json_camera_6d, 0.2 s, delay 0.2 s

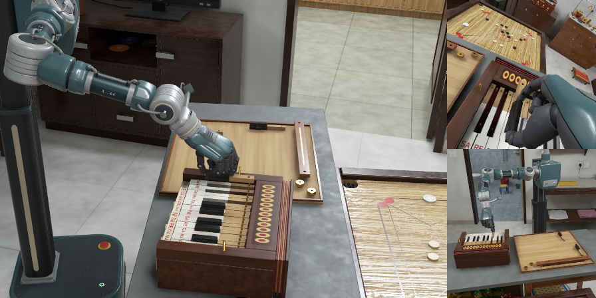R -13 53 1502, 3 76 64, 97 12 -19, 35, tips 16 10 125, 21 78 125, 6 43 74, -10 40 66, -21 39 60. Base. Camera 960, 2 -87 -49
{"arm": {"position": [-0.013, 0.053, 1.502], "rotation": [0.222, -0.634, 0.741, 0.974, 0.117, -0.192], "gripper": 0.035, "thumb": [0.016, 0.010, 0.125], "index": [0.021, 0.078, 0.125], "middle": [0.006, 0.043, 0.074], "ring": [-0.010, 0.040, 0.066], "little": [-0.021, 0.039, 0.060]}, "base": [0.000, 0.000, 0.000]}

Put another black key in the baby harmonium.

{"arm": {"position": [-0.019, 0.092, 1.502], "rotation": [0.224, -0.635, 0.739, 0.974, 0.118, -0.194], "gripper": 0.020, "thumb": [0.017, 0.021, 0.125], "index": [0.020, 0.065, 0.123], "middle": [0.006, 0.044, 0.074], "ring": [-0.010, 0.040, 0.066], "little": [-0.021, 0.039, 0.060]}, "base": [0.000, 0.000, 0.000]}
